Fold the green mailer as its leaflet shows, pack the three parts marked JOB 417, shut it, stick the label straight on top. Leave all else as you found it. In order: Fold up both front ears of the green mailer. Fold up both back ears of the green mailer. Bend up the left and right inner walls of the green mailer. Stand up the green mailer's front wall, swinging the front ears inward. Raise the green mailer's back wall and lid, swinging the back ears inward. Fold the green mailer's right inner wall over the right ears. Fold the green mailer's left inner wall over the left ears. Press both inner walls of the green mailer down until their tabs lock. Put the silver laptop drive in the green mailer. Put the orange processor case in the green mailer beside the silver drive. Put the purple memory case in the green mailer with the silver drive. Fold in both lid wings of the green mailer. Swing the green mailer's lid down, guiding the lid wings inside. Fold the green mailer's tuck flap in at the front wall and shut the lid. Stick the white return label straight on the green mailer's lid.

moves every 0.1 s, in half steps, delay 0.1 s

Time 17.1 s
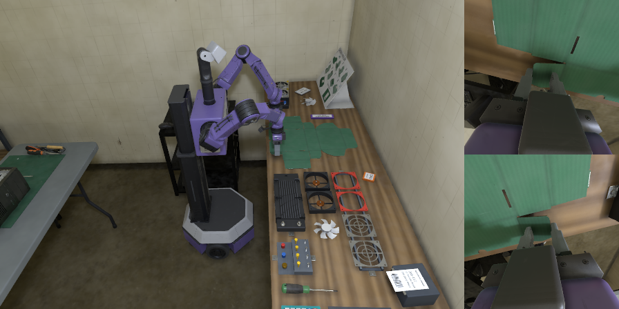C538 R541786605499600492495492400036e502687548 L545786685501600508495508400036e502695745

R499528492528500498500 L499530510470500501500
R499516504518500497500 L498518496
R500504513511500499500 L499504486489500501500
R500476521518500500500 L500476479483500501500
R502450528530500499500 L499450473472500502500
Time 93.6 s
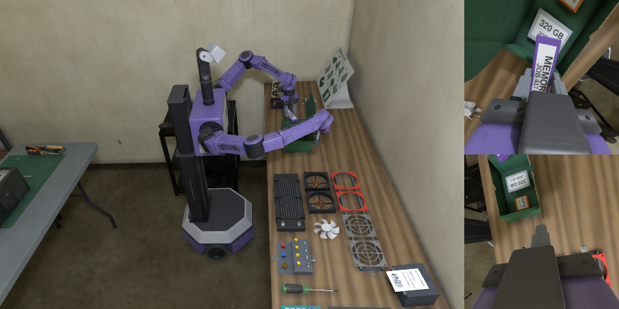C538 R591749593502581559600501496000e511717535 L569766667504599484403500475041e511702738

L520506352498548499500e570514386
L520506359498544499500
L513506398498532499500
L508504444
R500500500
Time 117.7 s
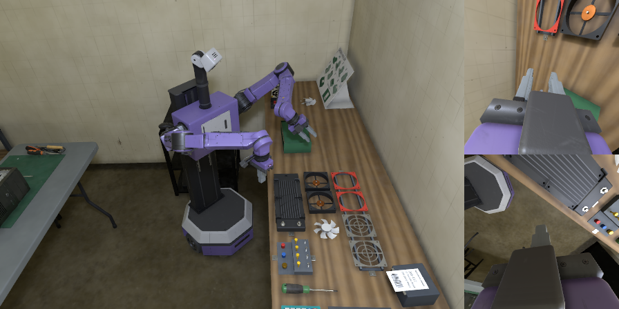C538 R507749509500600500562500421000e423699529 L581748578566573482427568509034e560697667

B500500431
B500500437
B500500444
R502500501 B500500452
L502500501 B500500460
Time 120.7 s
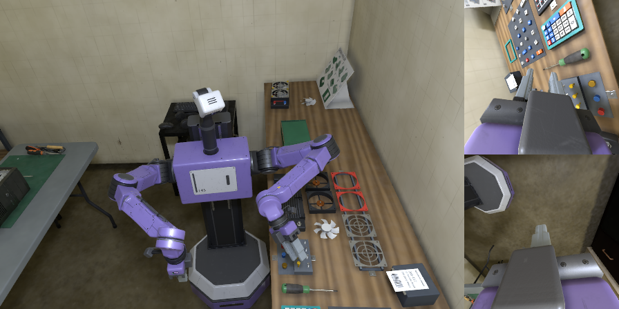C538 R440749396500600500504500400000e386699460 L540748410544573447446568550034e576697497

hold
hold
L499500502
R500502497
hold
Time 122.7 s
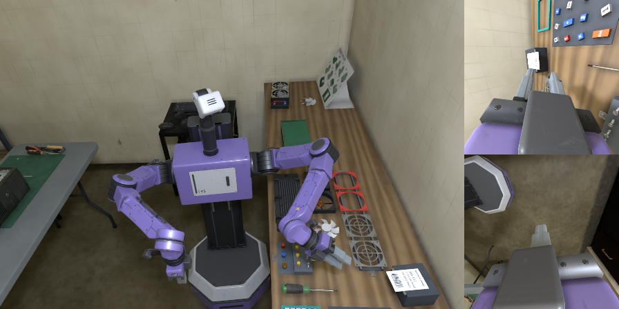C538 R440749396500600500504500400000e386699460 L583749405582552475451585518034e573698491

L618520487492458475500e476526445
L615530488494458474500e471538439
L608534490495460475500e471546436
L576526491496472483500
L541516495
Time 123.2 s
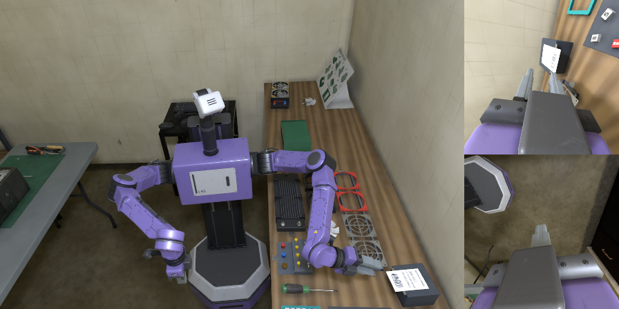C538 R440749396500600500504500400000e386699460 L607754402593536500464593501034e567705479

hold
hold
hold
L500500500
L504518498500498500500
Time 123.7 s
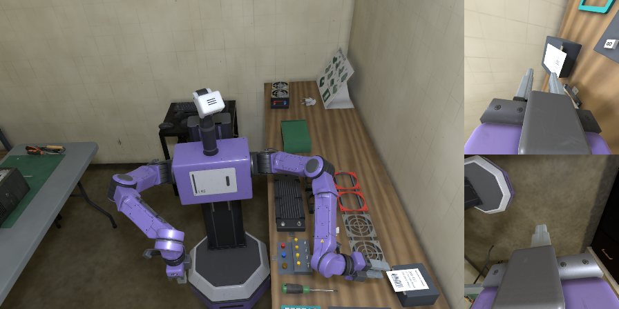C538 R440749396500600500504500400000e386699459 L610755402594534503466594499034e567706478

L510550501500496500500
L521578500
L538590501501496498500e501550477
L551576501e507548485
L557550504e512538495
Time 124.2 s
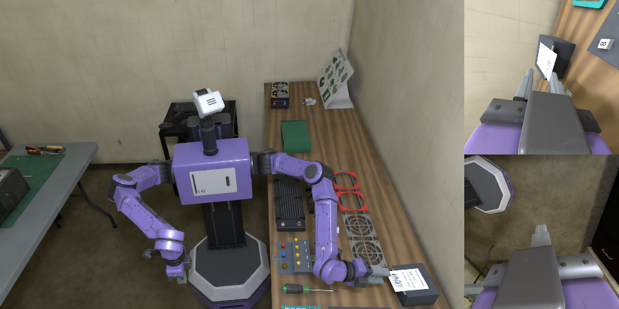C538 R440749396500600500504500400000e386699459 L614767402594534506466594498034e566714474

L546522505e513520503
L529502503
L512494502
hold
L500496500
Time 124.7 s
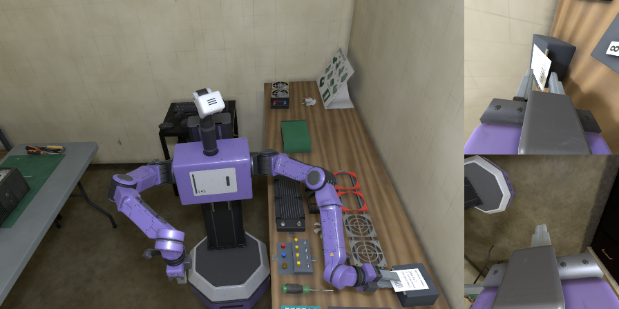C538 R440749396500600500504500400000e386699459 L621771402594534506466594498034e568716475

hold
L500498500500500500466
hold
hold
hold
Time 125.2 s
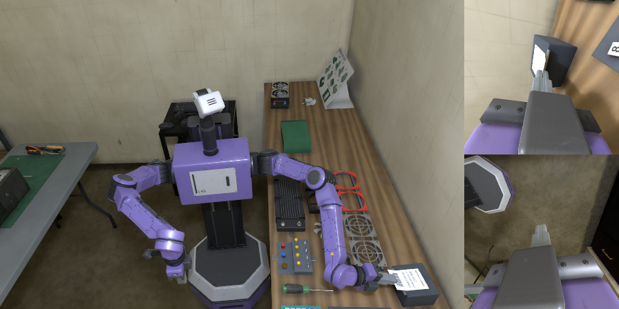C538 R440749396500600500504500400000e386699459 L622770402594534506466594498000e568716475

L500488500499500504500
L500464500500500513500
L500440500499500520500
L500426500499500523500
L485416503499506520500e520462541
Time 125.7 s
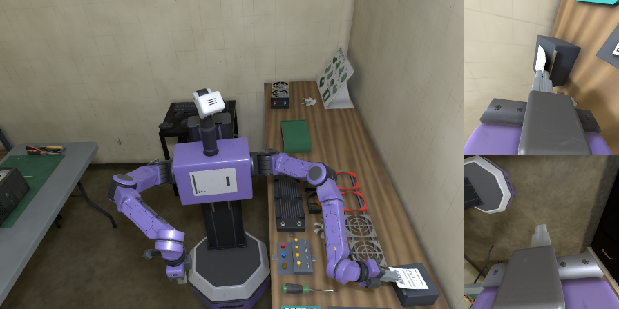C538 R440749396500600500504500400000e386699459 L622763402591542506458591498000e570711478

L459406505501518514500e526452556
L428404505502532510500e530448567
L404410508503540505500e526448569
L386432508505542504500e519458561
L372460509505542504500e512468547
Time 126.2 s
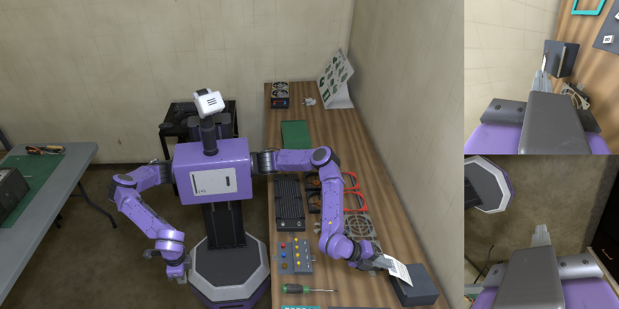C538 R440749396500600500504500400000e386699459 L607745404586549488452587508000e575702491

L363482507505542504500e506474536
L359496509505540504500e502480525
L358500510505540504500
L356502509506540505500
L356502509505542507500e488480505
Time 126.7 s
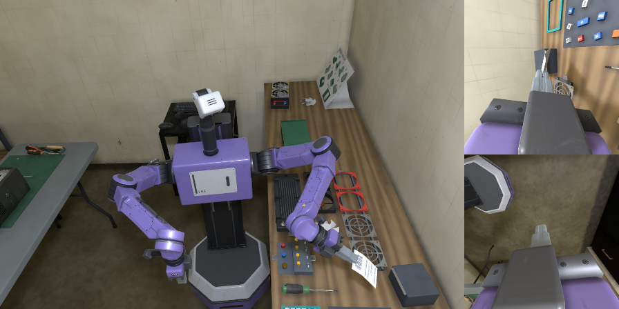C538 R440749396500600500504500400000e386699459 L579742405578552465455585525000e575697497

L355504511505542507500e486482501
L355502511503542505500e484484497
L353502512505542504500e478480489
L352502511505542504500e473480485
L352504511506542505500e470480480
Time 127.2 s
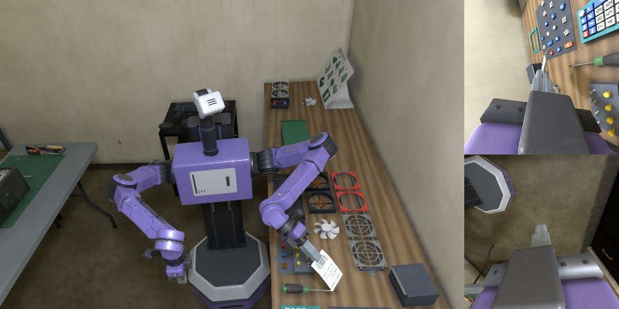C538 R440749396500600500504500400000e386699459 L549742408563555446462583540000e572692496

L350506509505542507500e467482477
L352504508505542507500e464484475
L352504508505544507500e461486472
L350502509506544505500e459488468
L349504508506544505500e456488465
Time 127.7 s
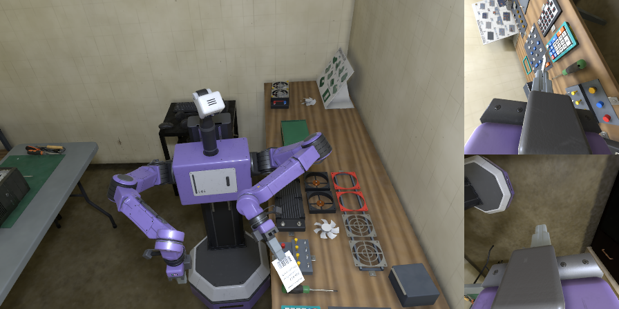C538 R440749396500600500504500400000e386699460 L519742410542559432473580553000e564689491

L348504510505544507500e453492463
L348504510505544507500e453494463
L349502511505544507500e451498461
L349502511505544507500e447502460
L348502513503544505500e446506459
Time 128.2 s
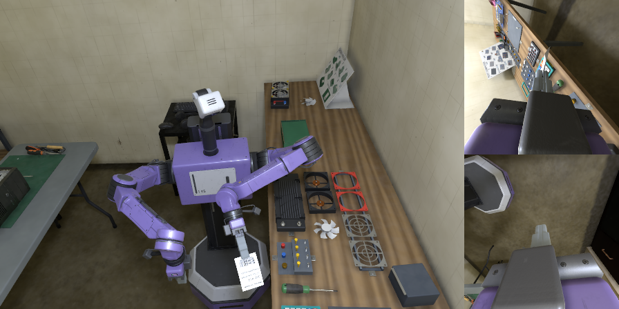C538 R440749396500600500504500400000e386699459 L488742412518563424488578562000e554687483

L373504510503538505500
L418502507
hold
hold
hold
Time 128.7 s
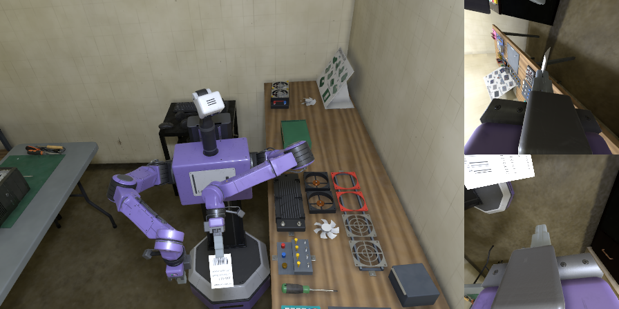C538 R440749396500600500504500400000e386699460 L472743413504564423497577564000e547688479

hold
hold
B495500502
B486500506
B476500510
L501496508 B466500514
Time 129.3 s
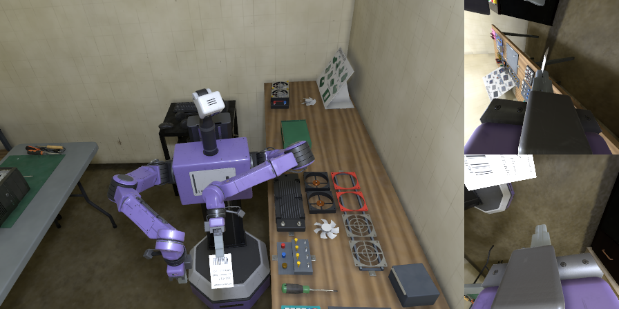C538 R442749398500600501506501400000e387699463 L473743416505565424496576564000e548688485

B457499517
B448499521
B441499524
R500498503 B436499526
B432498529
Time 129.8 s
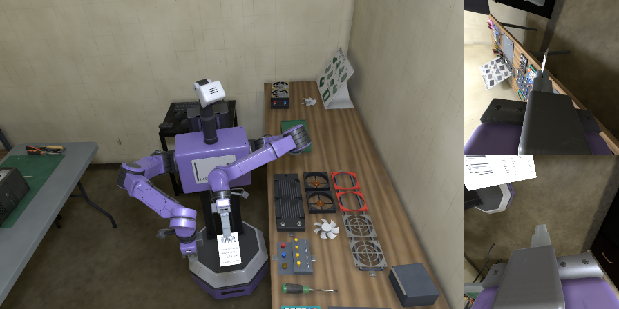C538 R450749423500600500513500401000e390699485 L479743443510564424491577564000e550688519

R502498501 L500498503 B429498530
B427498530
B427498529
B429498529
B432498528
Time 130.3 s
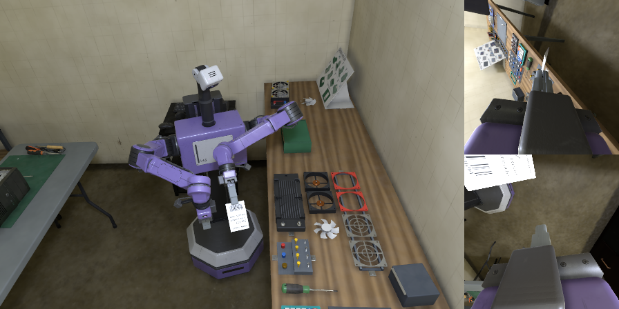C538 R459749459500600500523500403000e393699514 L486743482518564426484577562000e548688566

B437498526
B443499523
B450499520
B458499517
R497502497 L498502496 B467499514
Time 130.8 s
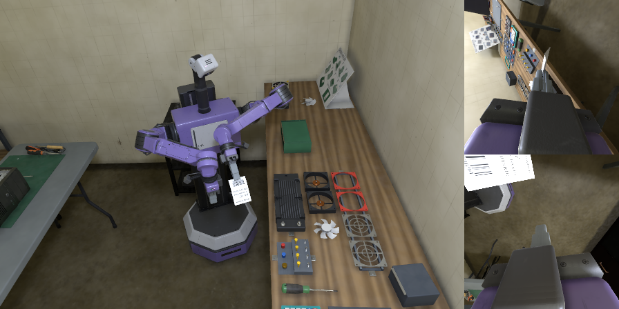C538 R462748489500600500532500405000e393699537 L488743515525564427479577561000e543688601

R500502497 B477500508
B488500504
B496500504
B500500510
B501500519
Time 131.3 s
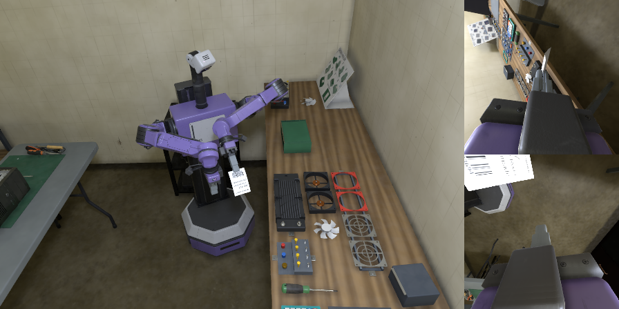C538 R463749497500600500534500406000e392699542 L487743523526564428478577560000e541688609

B501500528
L503498503 B500500536
R503500503 L503500503 B500500544
B500500552
B500500560
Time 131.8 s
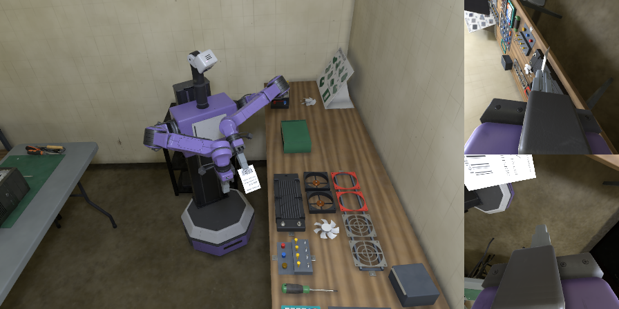C538 R480749501500600500545500411000e407699536 L502743530535564432471577557000e545688623

B500500566
R502498501 B500500572
R502498501 L502498501 B500500576
B500500581
B500500584
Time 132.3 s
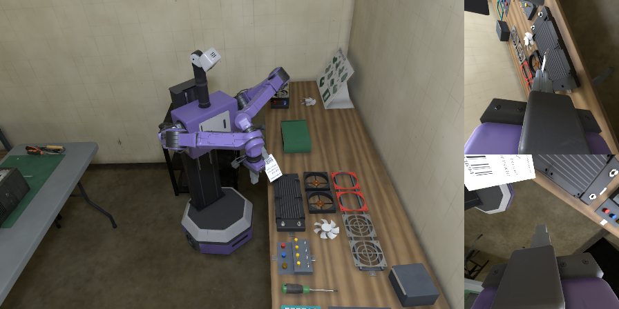C538 R514749516500600500565500424000e435699532 L528743549551564442458577548000e546688651

B500500586
B500500587
L499500502 B500500588
B500500587
B500500585
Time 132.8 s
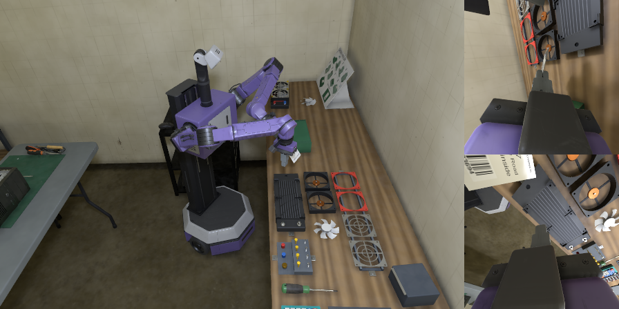C538 R549749545500600500585500448000e469699536 L552743581566564460445577533000e539688684

B500500582
B500500579
B500500574
B500500568
B500500562
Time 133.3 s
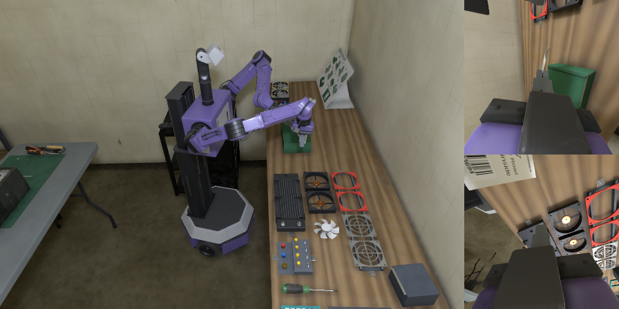C538 R572749580500600500596500474000e497699548 L565743615574564480438577516000e524688709

B500500555
R498500499 B500500547
L500500497 B500500539
B500500530
R500500497 L498500496 B500500521
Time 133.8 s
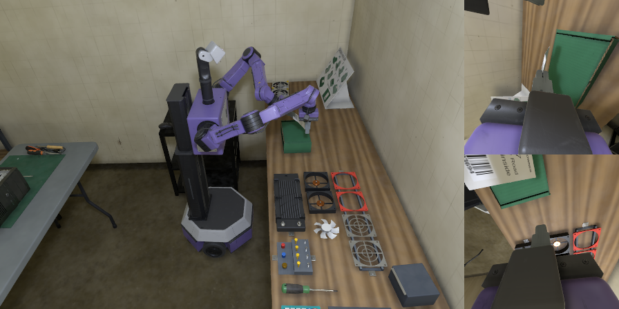C538 R580749604500600500600500491000e511699559 L568743637576564494436577505000e512688722

B500500512
R500500494 L498498496
hold
hold
L500500500
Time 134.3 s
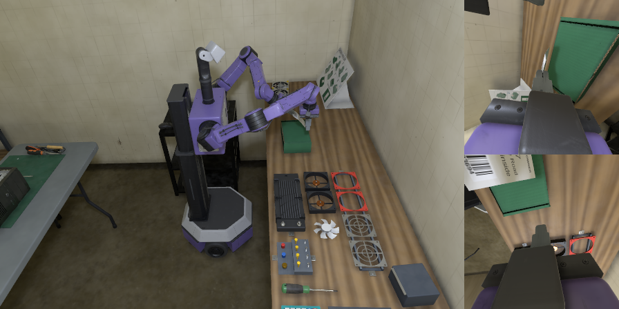C538 R582749608500600500600500494000e513699560 L567743641577564496436577503000e510688723

hold
hold
L504512480500498500500
L507528464500496500500
L507546464
R500502503 L501558477e523514467
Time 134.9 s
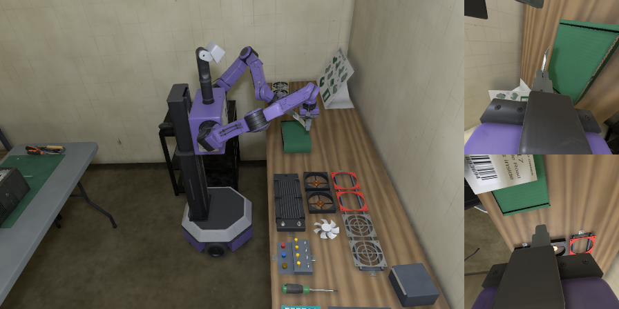C538 R581749608500600500600500494000e513699560 L568745637577564497436577502000e512688717

R501506535501500508500 L492564494e518518481
R500510574500498516500 L482566500e516516487
R500514602500496521500 L476564503e512512486
R502516612501496524500 L473564504e513512485
R502516609502496523500 L472562502
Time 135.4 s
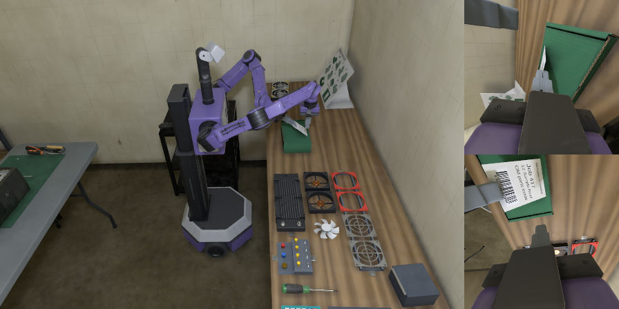C538 R582750619491600500600509495000e518702575 L566758636577564497436577502000e515691714

R501516603502498523500 L472558500
R501512577 L479542500
R499506544501500508500
hold
hold
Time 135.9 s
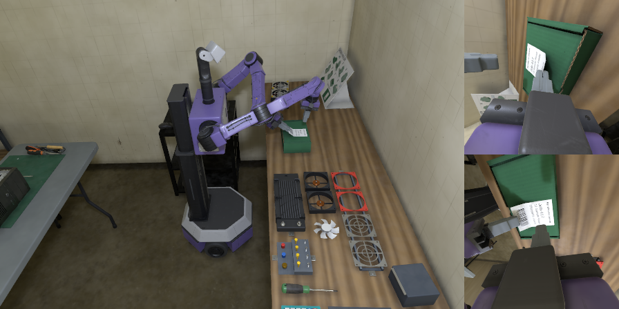C538 R582753635479598501598521496000e520713597 L562768636577564497436577502000e517692711

hold
hold
hold
R497532500
R492566501500498500500
R489594501
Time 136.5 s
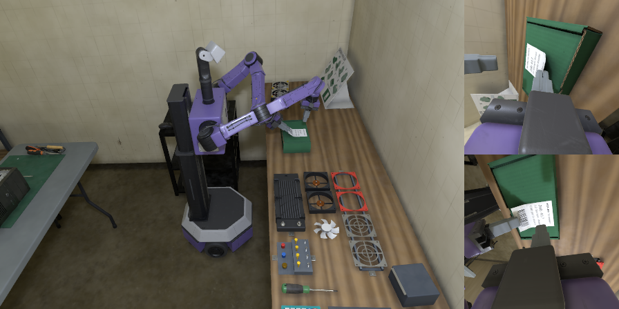C538 R582755635479598501598521496000e521712594 L561768636577564497436577502000e517692711

R489598501
R493584502501498498500
R497564500e510520479
R500538500
R497516500
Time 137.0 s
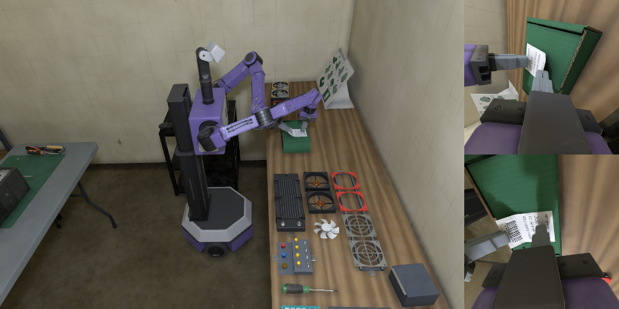C538 R580772636479598501598521498000e523715588 L561768636577564497436577502000e517692711

R493498499
R484486500
R462486502
R445490500
R449506501
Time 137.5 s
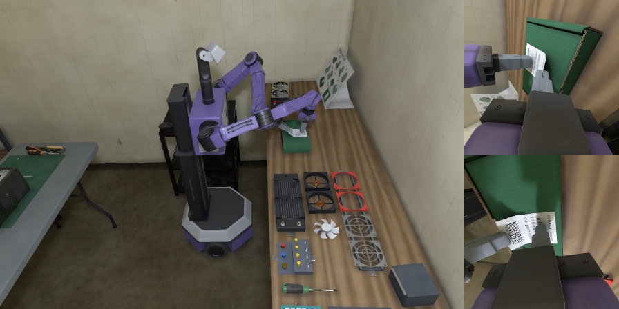C538 R577771636480598501598520498000e521711583 L562768636577564497436577502000e517692711

R469520500 L498500499500500500514
R490522499 L500500500
hold
hold
R500508500 L499498504
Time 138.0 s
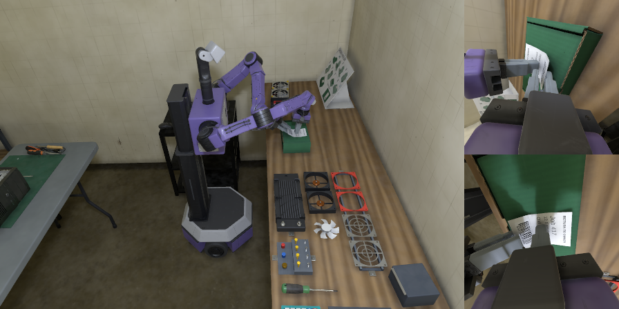C538 R572773636480598501598520498000e521709580 L561768636577564497436577502014e517692711

R500502500 L486480522
R498494499 L474462549500500500504e471480559
R498486499 L475450581e460482594
R498478499 L490452604500500500517e455496622
R499474502 L515458615e451514632
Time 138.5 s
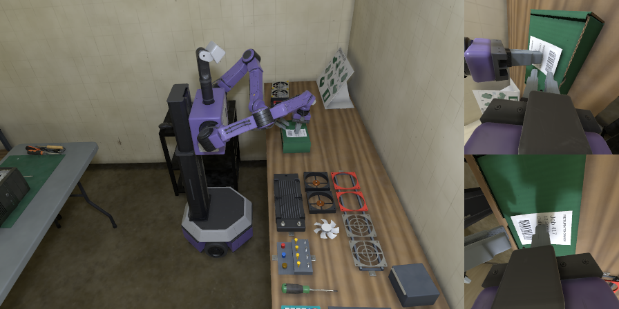C538 R572772636479598501598521498000e521708580 L558762644577564497436577502032e511689724

R493478502 L535464616500500500517e451532632
R465492501e492486475 L551466614e452544622
R439508501 L560466611502498501518e449550609
R438526499 L563466608e448554598
R457536498 L560468603
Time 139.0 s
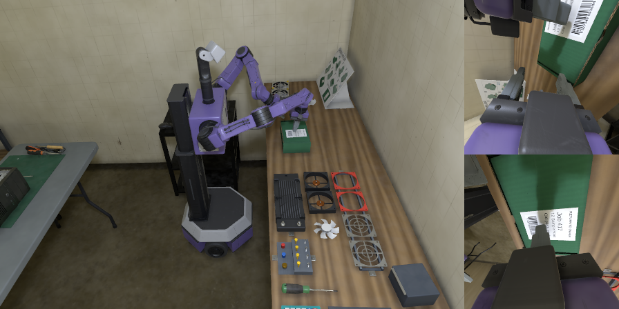C538 R566770636480598501598520498000e519705575 L566754668576564497436576502070e501698749

R482532500 L542478575
R494512500 L525488542
R498468499
R498432493500500500500
R496410468500500494500
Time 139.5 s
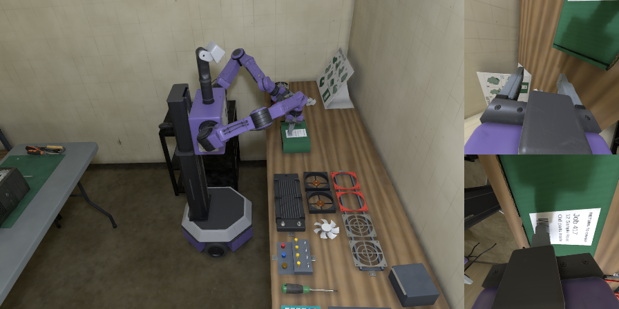C538 R562772636479598501598521498000e518703573 L573751679576565497435576502070e496703756

R489412438501500490523
R485432409499500486500e457460411
R485448391500500484540 L500500497
R486460383499500483500
R485462382499500483524
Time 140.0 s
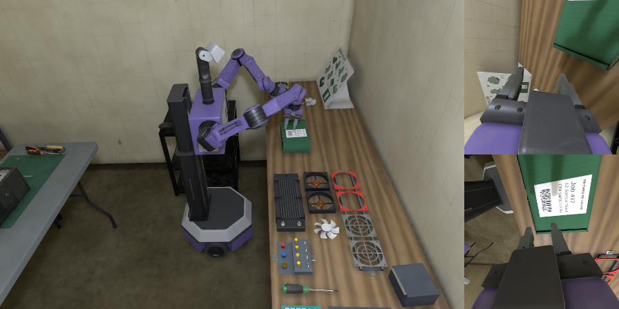C538 R560756621488599501599512498046e509695557 L573751679576565498435576502070e496702756

R483462384499500483500
R484464389499500483500e435500406
R489476420
R495488456498500493500
hold
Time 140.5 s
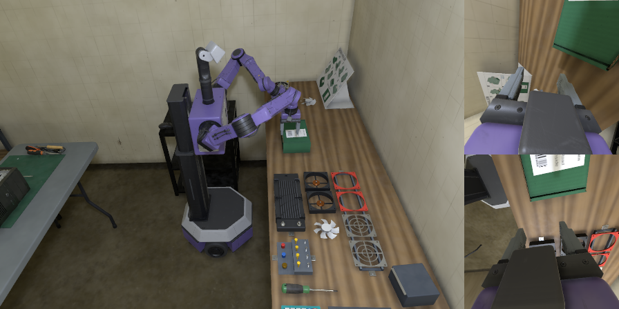C538 R557749600500600501600500498070e497694540 L573750679576565498436576502070e496703756

R501500498
hold
hold
hold
hold
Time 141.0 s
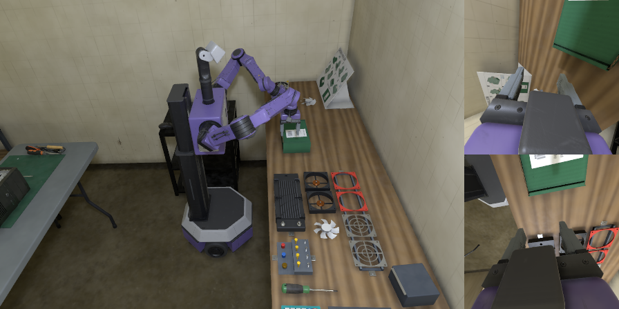C538 R557749599500600500600500498070e497694540 L573751679576565498435576502070e496702756

hold
hold
hold
hold
hold
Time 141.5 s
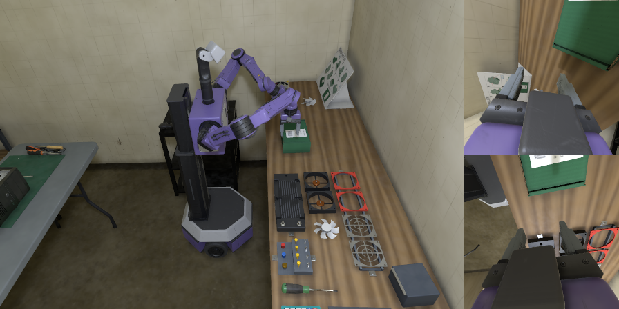C538 R557749599500600500600500498070e497694540 L573751679576565498435576502070e496702756

hold
hold
hold
hold
